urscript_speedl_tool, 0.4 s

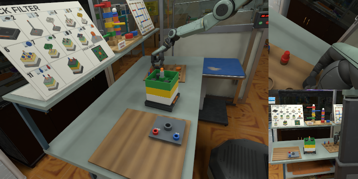R 132 453 1106, -5 99 -13, -92 0 39, 10, tips 20 35 149, 21 77 150, 8 52 84, -13 48 74. Base. Camera 494, -6 50 86, 99 12 0

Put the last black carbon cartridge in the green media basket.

speedl(in_tool([0.002, 0.000, -0.012, 0.00, 0.00, 0.00]), a=5)
rq_move(255)
set_thumb([0.000, 0.000, 0.000])
set_index([0.000, 0.000, 0.000])
set_middle([0.000, 0.001, -0.010])
set_ring([0.000, 0.004, -0.011])
set_base([0.000, 0.000, 0.000])
